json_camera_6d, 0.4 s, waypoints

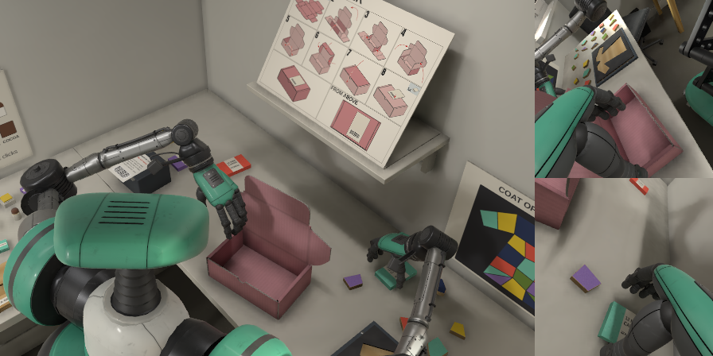R 288 224 1413, -1 73 68, -55 -58 61, 84, tips 15 -3 124, 21 96 126, 4 97 125, -13 97 122, -28 98 106. L -117 101 1341, 0 74 68, -70 -48 53, 84, tips 15 3 125, 21 -96 126, 4 -96 126, -12 -97 122, -27 -97 106. Base. Camera 1972, 0 -74 -68
{"right": {"position": [0.288, 0.224, 1.413], "rotation": [-0.837, 0.368, -0.404, -0.546, -0.576, 0.608], "gripper": 0.084, "thumb": [0.015, -0.003, 0.124], "index": [0.021, 0.096, 0.126], "middle": [0.004, 0.097, 0.125], "ring": [-0.013, 0.097, 0.122], "little": [-0.028, 0.098, 0.106]}, "left": {"position": [-0.117, 0.101, 1.341], "rotation": [-0.714, 0.475, -0.514, -0.700, -0.482, 0.527], "gripper": 0.084, "thumb": [0.015, 0.003, 0.125], "index": [0.021, -0.096, 0.126], "middle": [0.004, -0.096, 0.126], "ring": [-0.012, -0.097, 0.122], "little": [-0.027, -0.097, 0.106]}, "base": [0.000, 0.000, 0.000]}

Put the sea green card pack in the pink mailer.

{"right": {"position": [0.286, 0.224, 1.411], "rotation": [-0.837, 0.370, -0.403, -0.547, -0.576, 0.608], "gripper": 0.084, "thumb": [0.015, -0.003, 0.125], "index": [0.022, 0.096, 0.126], "middle": [0.004, 0.097, 0.125], "ring": [-0.013, 0.097, 0.122], "little": [-0.028, 0.097, 0.106]}, "left": {"position": [-0.119, 0.101, 1.340], "rotation": [-0.714, 0.477, -0.513, -0.700, -0.481, 0.527], "gripper": 0.085, "thumb": [0.015, 0.003, 0.125], "index": [0.021, -0.096, 0.126], "middle": [0.004, -0.096, 0.126], "ring": [-0.012, -0.097, 0.122], "little": [-0.027, -0.097, 0.106]}, "base": [0.029, -0.022, 0.000]}
